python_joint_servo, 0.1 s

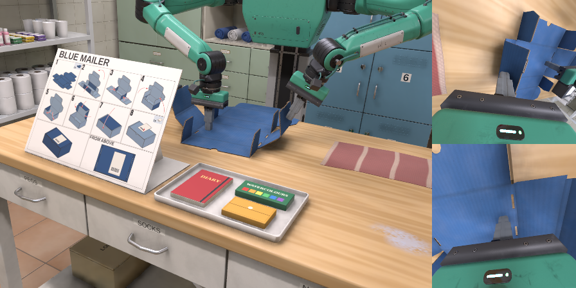R joints 81 24 -108 90 -99 69 67, 583 -86 15, 0 0 -100, 2 -100 0, 0. L joints 88 48 -108 100 103 -53 -134, 577 179 97, 0 -41 -91, 2 -91 41, 0. Torso joints 666. Base. Camera 1708 419 468, -85 -36 -39, -41 91 4
right.servo_j([1.411, 0.427, -1.879, 1.567, -1.727, 1.203, 1.170])
right.gripper.move(0.000)
left.servo_j([1.536, 0.831, -1.884, 1.752, 1.790, -0.921, -2.334])
left.gripper.move(0.000)
torso.move(0.666)
base.move(0.000, 0.000, 0.000)

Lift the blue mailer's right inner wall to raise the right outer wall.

right.servo_j([1.402, 0.424, -1.882, 1.558, -1.729, 1.194, 1.162])
left.servo_j([1.674, 0.639, -1.955, 1.755, 1.686, -1.089, -2.065])
torso.move(0.665)
